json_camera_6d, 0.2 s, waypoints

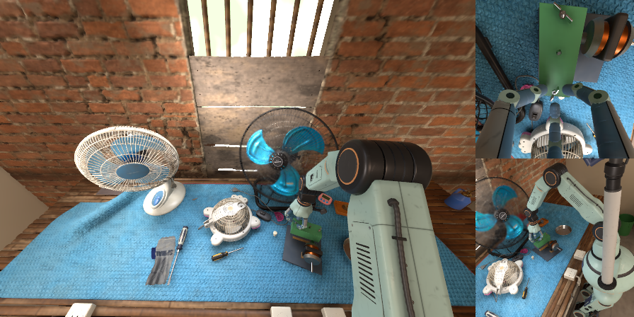R 285 305 774, 0 80 60, -72 42 -56, 29, tips 0 -22 146, 19 11 146, -20 12 146. Base. Camera 1569, 0 -80 -60
{"arm": {"position": [0.285, 0.305, 0.774], "rotation": [0.699, 0.432, -0.570, -0.715, 0.419, -0.559], "gripper": 0.029, "thumb": [0.000, -0.022, 0.146], "index": [0.019, 0.011, 0.146], "middle": [-0.020, 0.012, 0.146]}, "base": [0.000, 0.000, 0.000]}

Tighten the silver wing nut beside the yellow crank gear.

{"arm": {"position": [0.285, 0.306, 0.774], "rotation": [0.696, 0.433, -0.573, -0.718, 0.417, -0.557], "gripper": 0.029, "thumb": [0.000, -0.022, 0.146], "index": [0.020, 0.012, 0.146], "middle": [-0.020, 0.012, 0.146]}, "base": [0.000, 0.000, 0.000]}
